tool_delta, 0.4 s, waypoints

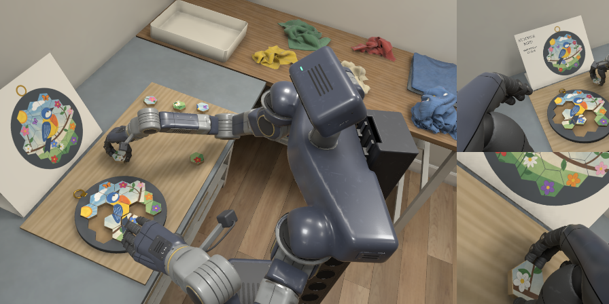R -240 1092 947, 0 100 0, -91 0 41, 44, tips 15 15 124, 24 74 125, 6 74 125, -10 40 62, -21 39 57. L -40 738 429, 1 87 50, 89 21 -39, 96, tips 15 12 123, 21 -106 124, 4 -106 125, -13 -107 122, -28 -104 102. Base. Camera 1122, 10 73 67, 99 -13 0

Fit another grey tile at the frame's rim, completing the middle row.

R514493467500500503485t500508499i500496500m500495499r500501496l500500497 L500500500500500500500 B500500500
